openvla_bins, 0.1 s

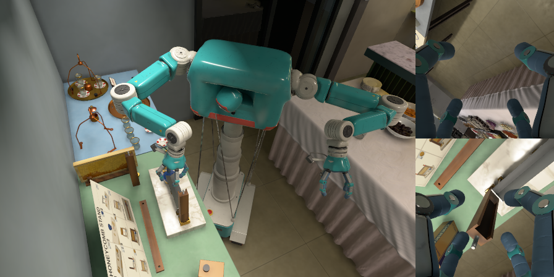R -139 148 1033, -19 77 61, 90 -10 42, 58, tips 0 -36 123, 35 0 123, 0 36 123, -35 0 123. L 445 181 940, 3 98 19, -37 -17 91, 82, tips 0 48 123, 48 0 123, 0 -47 123, -48 0 123. Base. Camera 1160, 4 -70 -71

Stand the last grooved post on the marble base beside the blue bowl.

114 119 138 125 128 128 119 128 128 128 128 128 128 128 128 128 128 128 128 128 128 128 128 128 128 165 128 128 128 128 128 128 128 128 128 128 128 128 128 128 128
